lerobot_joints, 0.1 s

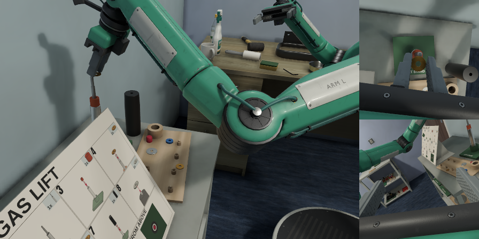R joints 42 28 -24 109 -63 70 -26, 518 -52 348, -17 98 -7, 94 14 -31, 110. L joints 59 57 -26 80 -129 96 22, 689 599 283, 44 16 -89, 35 -94 0, 22. Torso joints 607. Camera 99 1016 549, 53 -69 -50, -78 -63 4
{"right_j1.pos": 41.5, "right_j2.pos": 28.1, "right_j3.pos": -23.6, "right_j4.pos": 109.0, "right_j5.pos": -62.8, "right_j6.pos": 70.4, "right_j7.pos": -25.8, "right_grip.pos": 100, "left_j1.pos": 58.9, "left_j2.pos": 56.6, "left_j3.pos": -25.9, "left_j4.pos": 79.8, "left_j5.pos": -128.9, "left_j6.pos": 96.0, "left_j7.pos": 22.3, "left_grip.pos": 20, "t1.pos": 606.6}

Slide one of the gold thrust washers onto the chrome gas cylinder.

{"right_j1.pos": 41.5, "right_j2.pos": 28.1, "right_j3.pos": -23.6, "right_j4.pos": 109.0, "right_j5.pos": -62.8, "right_j6.pos": 70.5, "right_j7.pos": -25.8, "right_grip.pos": 100, "left_j1.pos": 60.4, "left_j2.pos": 55.4, "left_j3.pos": -26.7, "left_j4.pos": 77.2, "left_j5.pos": -129.8, "left_j6.pos": 95.3, "left_j7.pos": 21.1, "left_grip.pos": 16, "t1.pos": 606.6}
